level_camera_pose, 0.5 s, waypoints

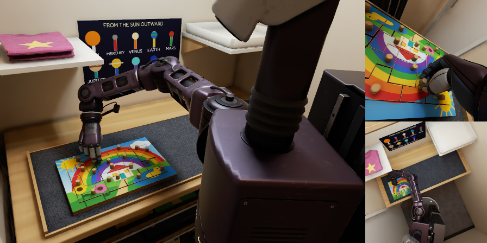R -236 534 673, 1 100 0, 17 0 -99, 7, tips 12 30 105, 20 49 105, 6 48 106, -8 35 52, -18 33 47. Base. Camera 572, 3 49 87, 100 -7 0
R441634418501600500517500401007t500500500i500500500m500500500r500500500l500500500 B500500500

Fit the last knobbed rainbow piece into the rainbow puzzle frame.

R441633418501600500517500401016t500495500i500504500m500504500
